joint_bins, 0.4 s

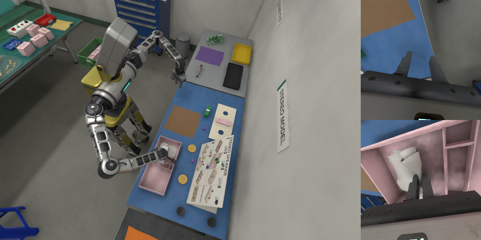R joints 77 50 -106 97 -85 50 -140, 426 -178 815, 0 36 -93, 1 -93 -36, 8. L joints 105 86 -112 123 87 -84 -84, 330 359 953, 0 0 -100, -85 52 0, 40. Torso joints 437. Base. Camera 571 -568 1932, -10 53 -84, 95 31 8

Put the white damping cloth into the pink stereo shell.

124 131 129 124 132 124 120 12 128 128 128 128 128 128 128 93 128 128 128 128
